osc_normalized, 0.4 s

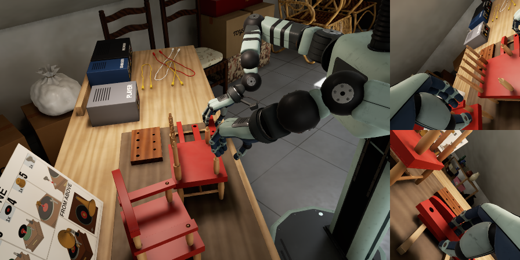R 471 -206 84, 30 2 -95, 95 2 30, 21, tips 14 26 105, 19 61 107, 1 59 108, -9 34 56. L 520 187 285, 15 -14 -98, -70 68 -21, 20, tips 13 -23 105, 18 -56 106, 4 -56 105, -10 -56 102. Base. Camera 663 665 714, -11 -80 -59, -98 18 -6

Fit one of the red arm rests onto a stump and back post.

[0.100, 0.283, 0.392, -0.014, 0.018, 0.430, 0.86, 0.000, 0.000, 0.000, 0.000, 0.000, 0.000, 0.000, 0.000, 0.000, 0.000, 0.000, 0.000, 0.000, 0.002, 0.000, 0.000, 0.000, 0.000, 0.50, 0.000, 0.000, 0.000, 0.000, 0.000, 0.000, 0.000, 0.000, 0.000, 0.000, 0.000, 0.000, 0.000, 0.000, 0.000]
